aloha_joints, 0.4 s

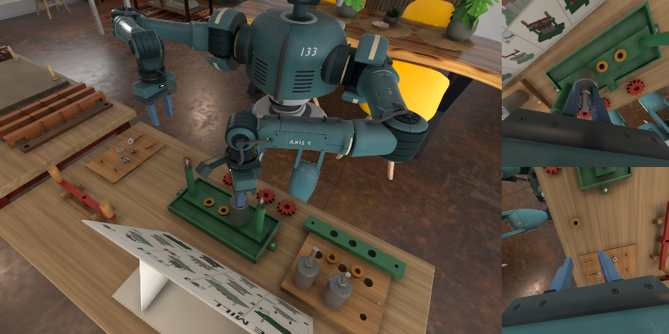R joints 101 78 -88 132 -79 98 -26, 318 -298 989, 0 1 -100, 99 -16 0, 46. L joints 94 17 -93 90 94 -88 17, 463 20 938, 1 -1 -100, -82 -57 0, 20. Torso joints 358. Base. Camera 846 181 1475, -66 -24 -72, -38 92 5
[1.640, 0.298, -1.618, 1.562, 1.633, -1.535, 0.304, 0.18, 1.768, 1.370, -1.532, 2.306, -1.383, 1.710, -0.455, 0.42, 0.358, 0.000, 0.000, 0.000]

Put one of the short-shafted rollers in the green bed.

[1.649, 0.297, -1.609, 1.563, 1.643, -1.547, 0.306, 0.24, 1.768, 1.370, -1.532, 2.306, -1.383, 1.710, -0.455, 0.42, 0.358, 0.000, 0.000, 0.000]
